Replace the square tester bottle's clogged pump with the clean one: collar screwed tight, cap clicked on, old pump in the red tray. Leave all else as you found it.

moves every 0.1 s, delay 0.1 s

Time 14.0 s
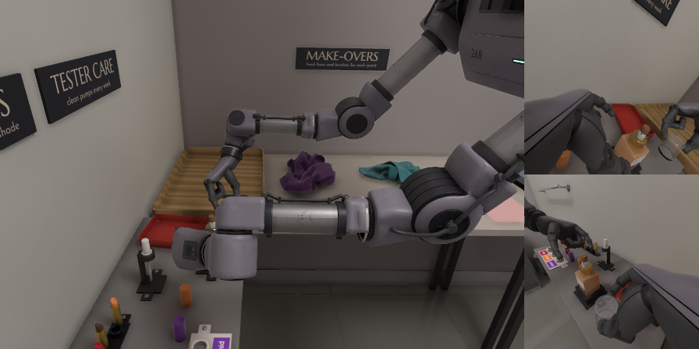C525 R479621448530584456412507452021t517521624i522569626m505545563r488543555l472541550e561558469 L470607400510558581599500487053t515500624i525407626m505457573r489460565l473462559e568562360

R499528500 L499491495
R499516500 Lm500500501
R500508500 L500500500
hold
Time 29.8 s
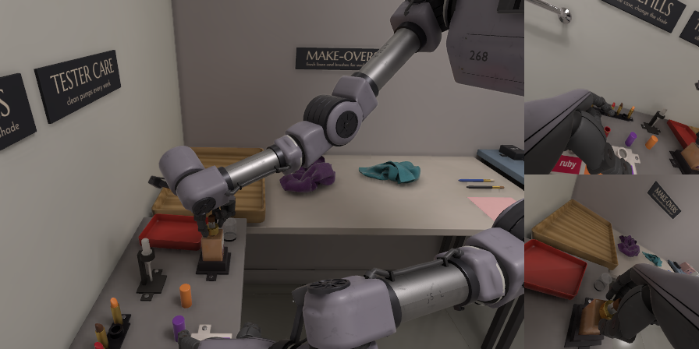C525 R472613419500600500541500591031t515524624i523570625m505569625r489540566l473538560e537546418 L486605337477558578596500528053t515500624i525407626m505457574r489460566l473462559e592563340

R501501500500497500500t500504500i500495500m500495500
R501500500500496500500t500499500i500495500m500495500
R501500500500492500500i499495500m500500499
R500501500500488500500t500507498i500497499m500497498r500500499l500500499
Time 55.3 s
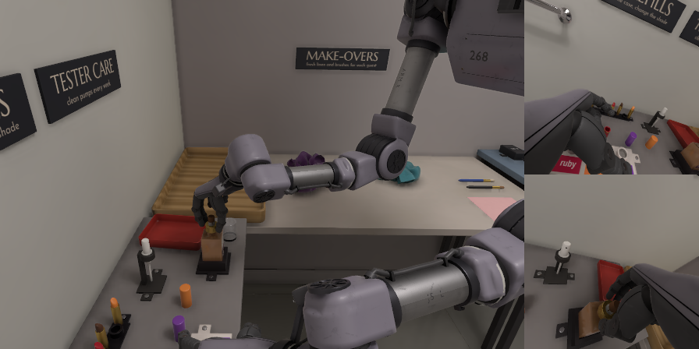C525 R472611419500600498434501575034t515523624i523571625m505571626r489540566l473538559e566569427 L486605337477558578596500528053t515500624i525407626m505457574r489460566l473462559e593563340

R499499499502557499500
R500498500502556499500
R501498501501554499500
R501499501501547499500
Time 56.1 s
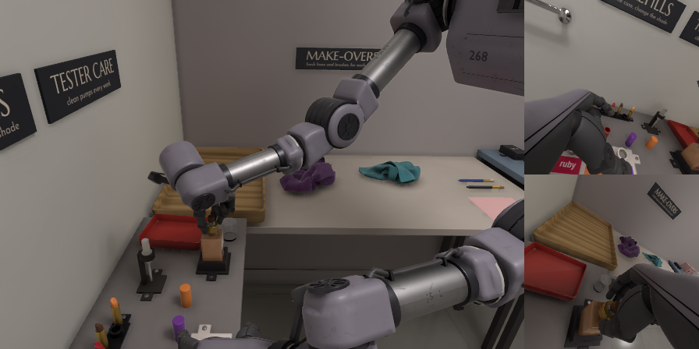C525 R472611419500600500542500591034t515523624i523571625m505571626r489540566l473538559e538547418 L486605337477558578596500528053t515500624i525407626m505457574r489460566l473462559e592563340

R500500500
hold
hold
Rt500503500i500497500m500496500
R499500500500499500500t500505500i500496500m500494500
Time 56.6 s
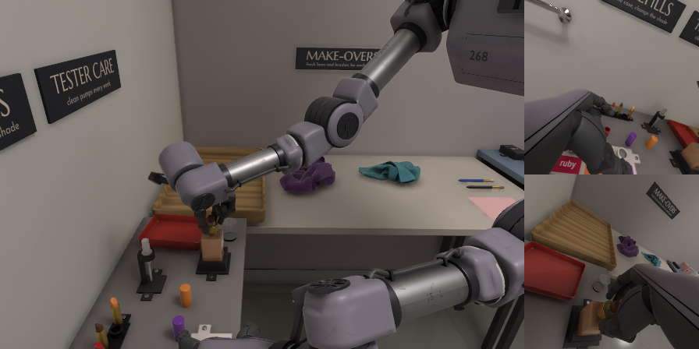C525 R472611419500600500542500591034t515523624i523571625m505571626r489540566l473538559e538547418 L486605337477558578596500528053t515500624i525407626m505457574r489460566l473462559e592563340

R499500500500497500500t500505500i500496500m500494500
R500500500500494500500t500499500i500496500m500494500
R501500500500487500500i500496500m500499499
R500500500500478500500i500495500
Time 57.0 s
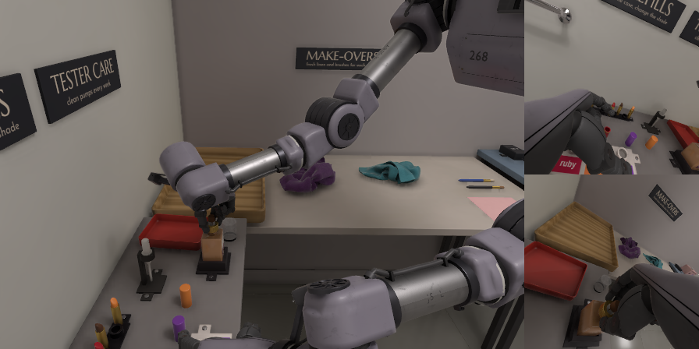C525 R472611419500600500538500593026t515525625i522566625m505566626r489540566l473538559e538548418 L486605337477558578596500528053t515500624i525407626m505457574r489460566l473462559e592563340

R500501499500465500500i500498500
R499501499500455501500t500507499i500498499m500496499
R501501499500448500500t501513497i500496498m500493498r500500497l500500498
R501500499500446500500t501516496i499493498m500492498
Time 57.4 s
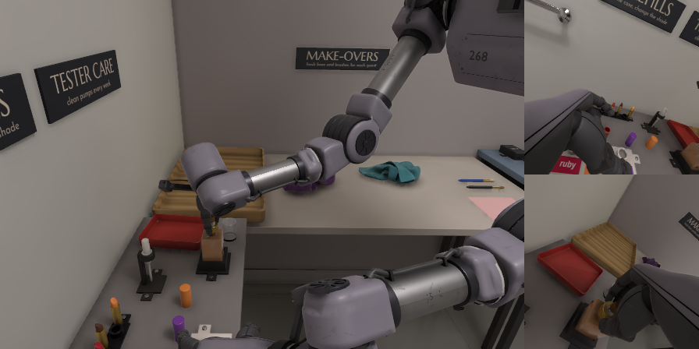C525 R472611419500600500493500600025t515524624i522564625m505565625r489540566l473538559e550558420 L486604337477557579596500528053t515500624i525407626m505457574r489460566l473462559e592563340

R500499499500446501500t499514497m500492498r500500497l500500497
R500500499500446501500t496512497r500500497
R500500500500446500500t493511497m500493497l500500498
R500500500500446500500t489511497r500500497l500500498
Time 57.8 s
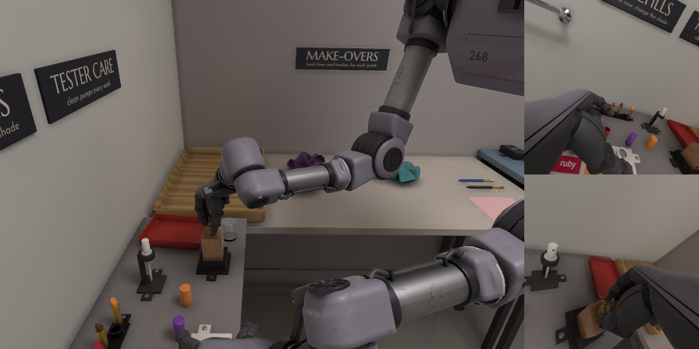C525 R472611419500600500420500561020t524528624i522564625m505563625r489540561l473538556e570571430 L486605337477557579596500528053t515500624i525407626m505457574r489460566l473462559e592563340

R501500501500445500500
R502501502500446500500t497511497m500492498r500501497l500501498
R501501504500446500500i500499500l500501498
R500500506500446500500m500493498r500501498l500501498
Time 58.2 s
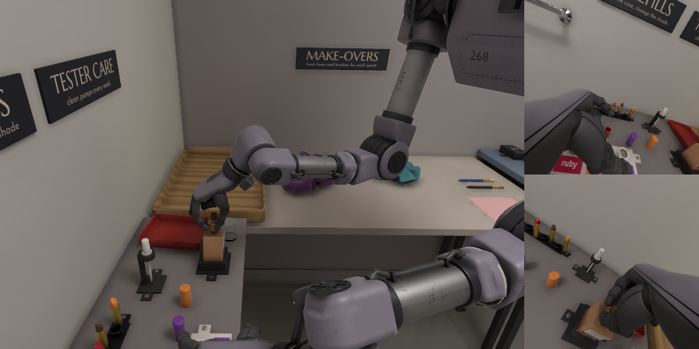C525 R472611417500600500401500488010t521534623i521557623m505561625r488541558l473538553e573574444 L486605336477558578596500528053t515500624i525407626m505457574r489460566l473462559e593563340

R499500505500446500500t494508498i500498500m500493498r500501498
R498500506500446499500r500501499l500501499
R497499507500446499500i500498500m500494498r500501499
R497499507500446499500t492502500i500497500m500493498l500501499
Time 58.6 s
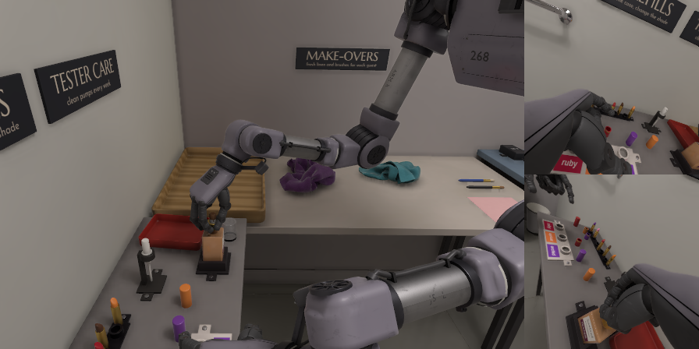C525 R473611417500600500429500429000t525543621i521556624m505559625r488542556l472539552e566573456 L487605336477558578596500528053t515500624i525407626m505457574r489460566l473462559e593563340

R497499507500445500500
R496499508500447499500t492499501i500495499m500494498
R496499508500454499500t492498501i499494498m500494498
R497498507501465499500
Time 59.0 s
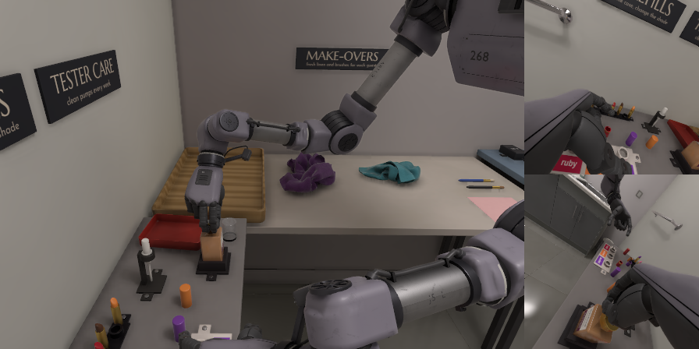C525 R473611417499600500497500400000t524549619i521558625m505555624r488543556l472540551e549565459 L486605336477558578596500528053t515500624i525407626m505457574r489460566l473462559e593563340

R497496506501480499500t493497502i499492498
R496494506m500496499
R495494506i499491497
R495495505501500500500t494498501m500495498
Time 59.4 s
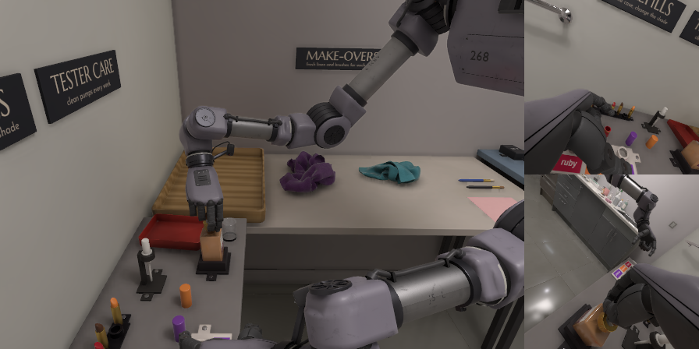C525 R474610418500600499530499405000t523550619i521558626m505553624r488543556l472540551e541560455 L486605336477558578596500528053t515500624i525407626m505457574r489460566l473462559e592563340

Ri499490497
Rt494499501m500495498
R496499505
Rt495498501i499491497
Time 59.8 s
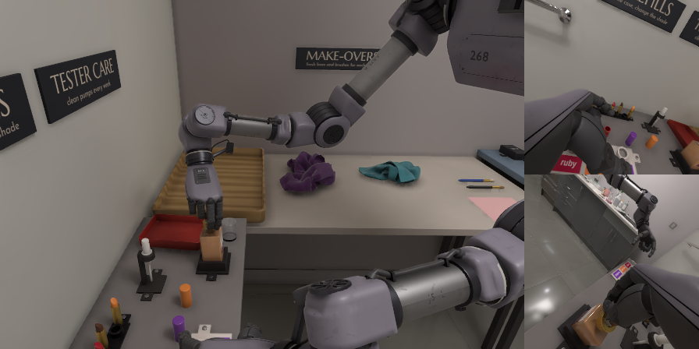C525 R474609418499600499531499405000t522550619i521558626m505552624r488543556l472540551e541560455 L486605336477558578596500528053t515500624i525407626m505457574r489460566l473462559e592563340

R501499501t494492502i500496498m500502499r500500502l500499502
R505500498t493479504i501507499m500513500r500498506l500499504
R508500499t493472505i501514500m500517501r500499507l501498508
R507500503t494472504i501515500m500518501r500499506l501498506
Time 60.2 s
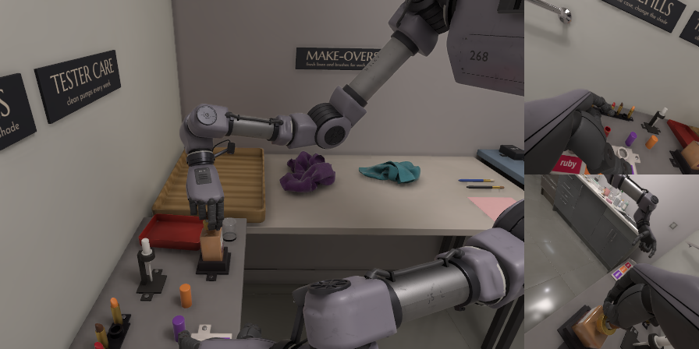C525 R475609417499600499531500405002t520543620i522561625m505560624r488541560l473539554e543561455 L486605336477558578596500528053t515500624i525407626m505457574r489460566l473462559e592563340

R504500506t494474503m500510501r500499505l500499504
R500500505t494481501
R499500504t498495500
R498501504t501504500
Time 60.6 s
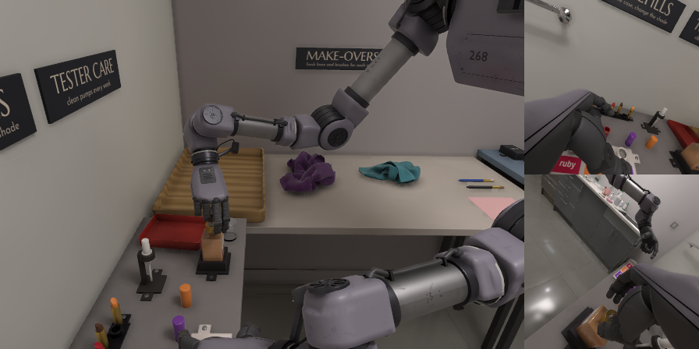C525 R476609418499600500531500405043t514515624i523573625m505573625r489540566l473538559e544562456 L486605337477557579596500528053t515500624i525407626m505457574r489460566l473462559e592563340

R496500503
R495499501t501504500
R494500500
R494502500t500501500
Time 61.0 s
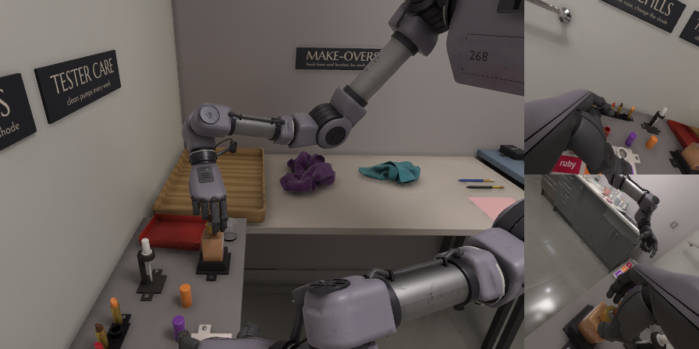C525 R475609419500600500530500405040t515519624i523574625m505573625r489540566l473538559e542560456 L486605337477558578596500528053t515500624i525407626m505457574r489460566l473462559e592563340

R494502499
R495503499
R497505500
R499505500
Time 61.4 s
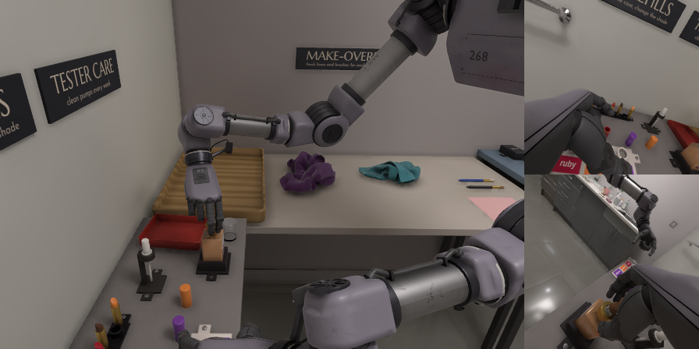C525 R473610419500600500530500405039t515519624i523574625m505573625r489540566l473538559e540559455 L486605337477558578596500528053t515500624i525407626m505457574r489460566l473462559e592563340

R500503500
hold
hold
hold
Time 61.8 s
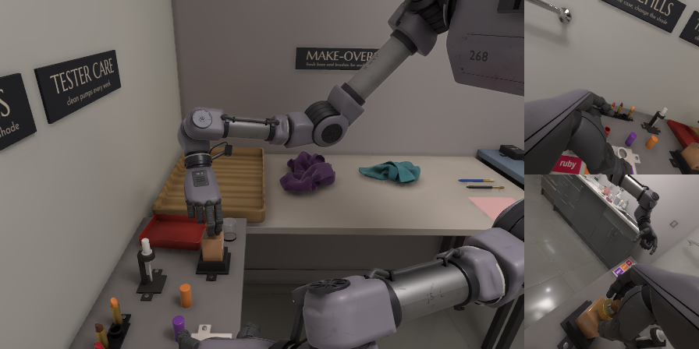C525 R473611419500600500530500405039t515519624i523574625m505573625r489540566l473538559e540559454 L486605337477558578596500528053t515500624i525407626m505457574r489460566l473462559e592563340

Rt500503500i500497500m500496500
Rt500505500i500496500m500495500
Ri500496500m500495500
Rt500504500i500496500m500495500
Rt500504500i500496500m500495500
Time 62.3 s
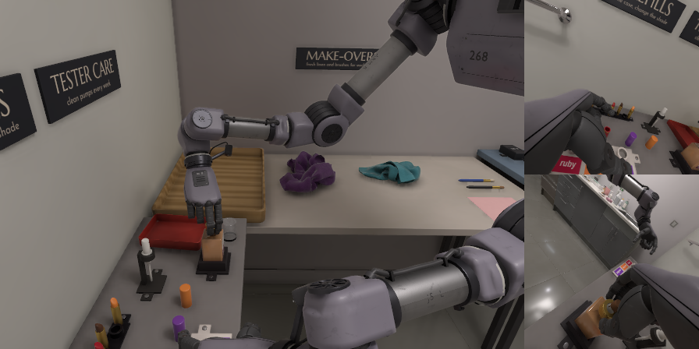C525 R473611419500600500530500405029t515524624i522569625m505567626r489540566l473538559e540559455 L486605337477558578596500528053t515500624i525407626m505457574r489460566l473462559e592563340

Rt500504500i500496500m500494500
Rt500499500i500496500m500500499
Rt500503499i500499500m500498499
Rt501510498i500498499m500495498r500500498l500500499
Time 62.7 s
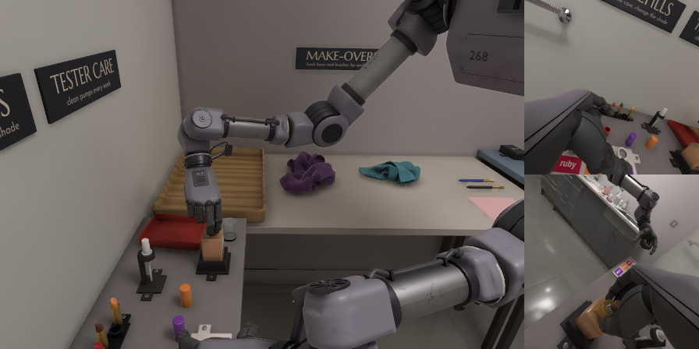C525 R473611419500600500530500405026t515525624i522566625m505566625r489540566l473538559e540559455 L486605337477558578596500528053t515500624i525407626m505457574r489460566l473462559e592563340

Rt501514497i500496499m500493498r500500497l500500497
Rt501511498i500496499m500495498r500500497
Rm500494498r500500497l500500498
Ri500495499r500500497l500500498
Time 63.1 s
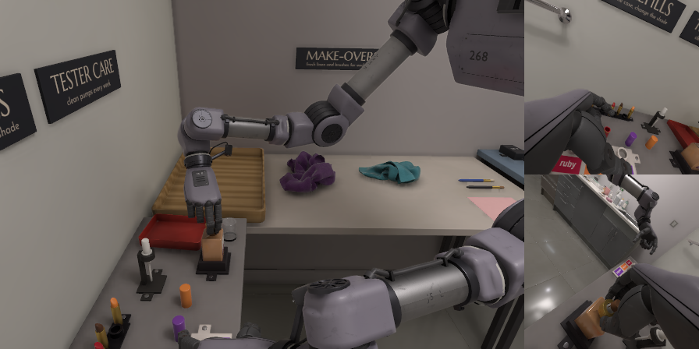C525 R472611419500600500530500405024t515527624i522566625m505565625r489540562l473538556e540559455 L486605337477558578596500528053t515500624i525407626m505457574r489460566l473462559e592563340

Rr500500497l500500498
Rt501511497r500500497l500500498
R500499500r500501497l500501498
R500498500t501512497l500501498
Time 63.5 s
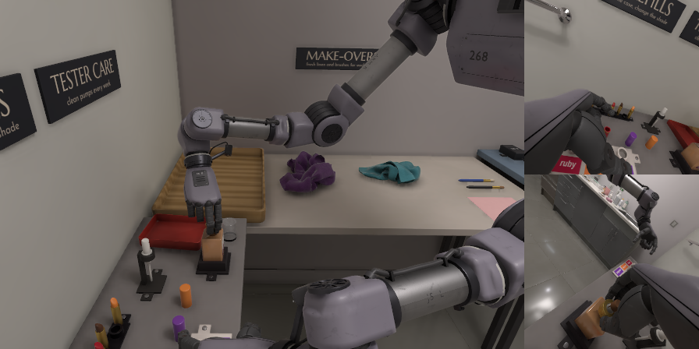C525 R472611419500600500530500405024t515527624i522566625m505565626r489540558l473538554e540559455 L486605337477558578596500528053t515500624i525407626m505457574r489460566l473462559e592563340

R500496500r500501498l500501498
R500496500m500493497r500501499l500501498
Ri500494498r500501499
Rt501512497r500501499l500501499
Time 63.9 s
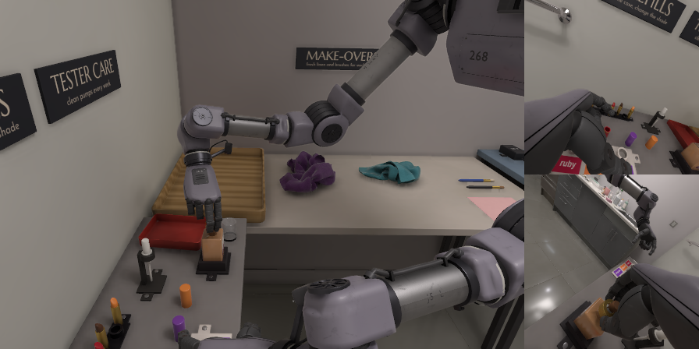C525 R472610419500600500530500405024t515527624i522566625m505565625r488542556l472539551e540559455 L486605337477558578596500528053t515500624i525407626m505457574r489460566l473462559e592563340

Rt501513497m500493498r500501499
hold
R500498500500501500500
R500494500500503500500t501514496
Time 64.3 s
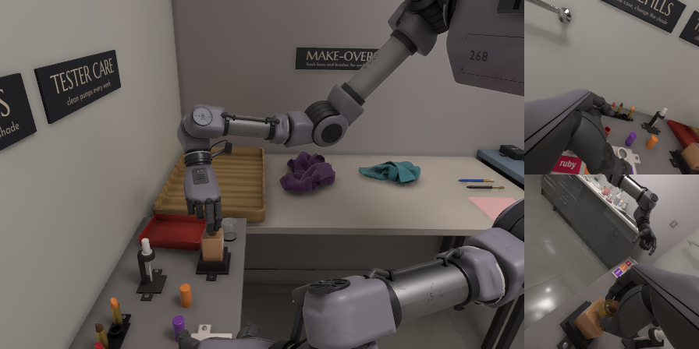C525 R472610419500600500530500405024t515527624i522566625m505565626r488543556l472540551e540559455 L486605337477558578596500528053t515500624i525407626m505457574r489460566l473462559e592563340

R500488500500507500500
R500481500500512500500
R497479498500516500500
R491481495500518500500
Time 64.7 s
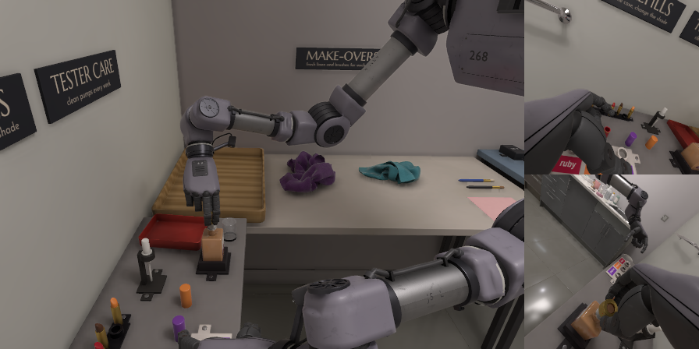C525 R472603419500600500515500401023t515527624i522566625m505565626r488543556l472540551e543561458 L486605337477557579596500528053t515500624i525407626m505457574r489460566l473462559e592563340

R483489491500519500500
R476497486500519500500
R473502483500519500500
R472504482500519500500
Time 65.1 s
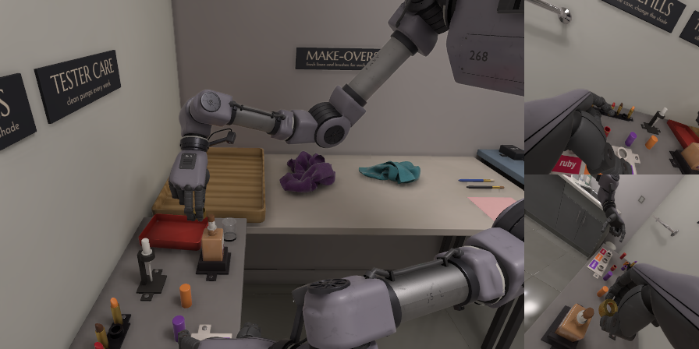C525 R465601415500600500491501400023t515527624i522566625m505565626r488543556l472540551e542560456 L486605337477558578596500528053t515500624i525407626m505457574r489460566l473462559e592563340

R472504484500519501500
R471504483500519501500
R471504483500519501500
R471504482500520501500
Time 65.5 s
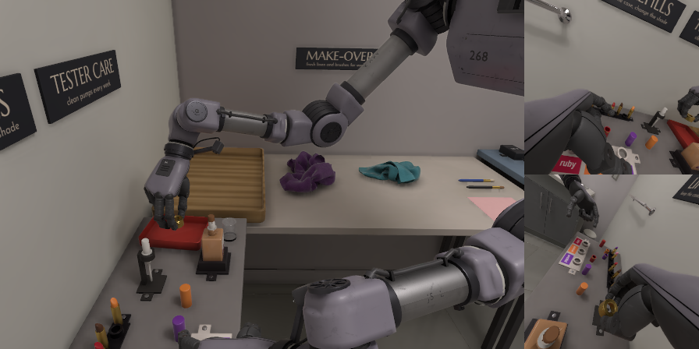C525 R453602408501600500465500406023t515527624i522566625m505565626r488543556l472540551e538557448 L486605337477558578596500528053t515500624i525407626m505457574r489460566l473462559e592563340

R472503483500519501500
R475503485500517501500
R479503488501514501500
R486503491501510501500
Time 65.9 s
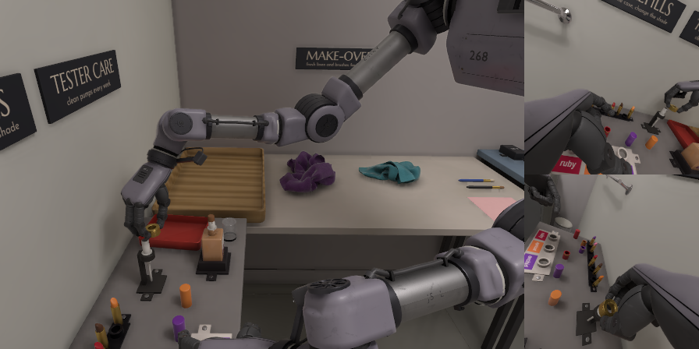C525 R441603401500600500440500420023t515527624i522566625m505565626r488543556l472540551e532549437 L486605337477558578596500528053t515500624i525407626m505457574r489460566l473462559e592563340

R492501494500505501500
R497500498500502500500
hold
hold
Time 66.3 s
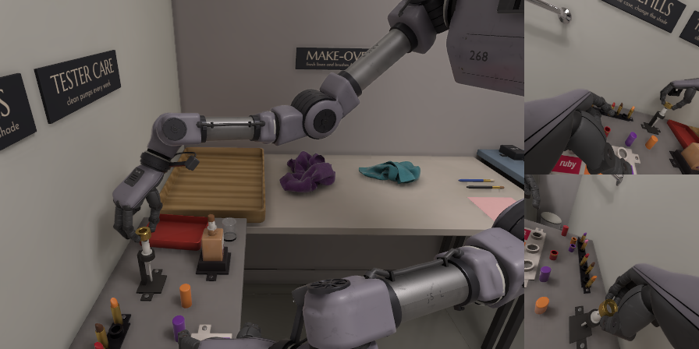C525 R439604400500600500436500423023t515527624i522566625m505565626r488543556l472540551e531548435 L486605337477558578596500528053t515500624i525407626m505457574r489460566l473462559e592563340

hold
R500507501
R500513501
R500519501
R500520500
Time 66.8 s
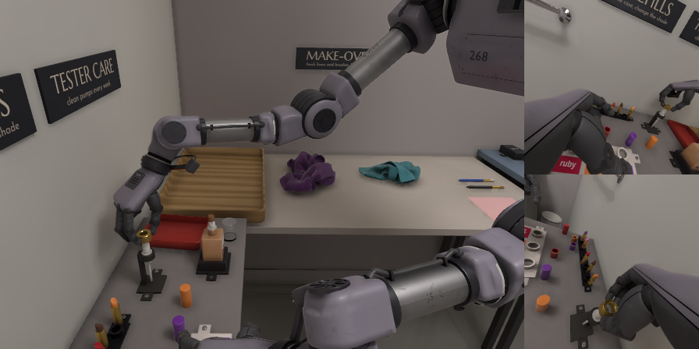C525 R439606400500600500436501423023t515527624i522566625m505565626r488543556l472540551e531547435 L486605337477558578596500528053t515500624i525407626m505457574r489460566l473462559e592563340

R500518500
R500513500t501513497i500493499m500492497
R500507500
hold
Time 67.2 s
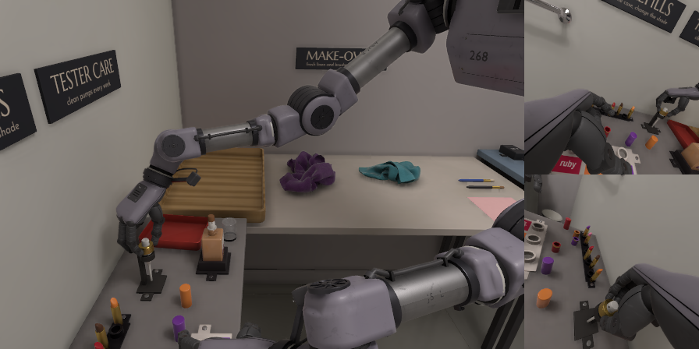C525 R439614400500600500436500423023t515527624i522566625m505565626r488543556l472540551e529545434 L486605337477558578596500528053t515500624i525407626m505457574r489460566l473462559e592563340

hold
R500500500500501500500t501511498i500495499m500494498
Rt500504499i500498499m500498499
R500500500500501500500t500499500i500501500m500501500
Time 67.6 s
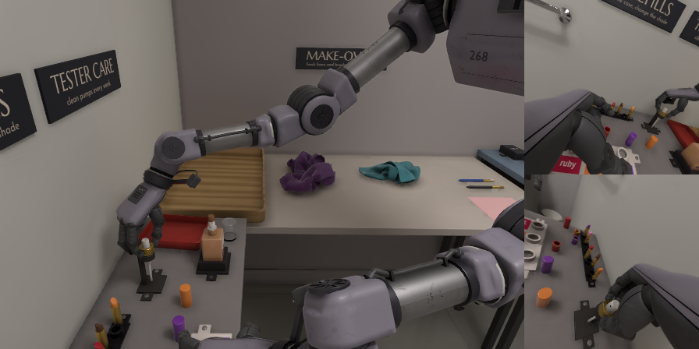C525 R439614400500600500436500423024t515526624i522566625m505565626r488543556l472540551e529545434 L486605337477558578596500528053t515500624i525407626m505457574r489460566l473462559e592563340

R500499500500501500500
R500499500500501500500i500501500m500501500
R500499500500501500500t500499500i500501500m500501500
R500495500500500500500t500497500i500503500m500503500
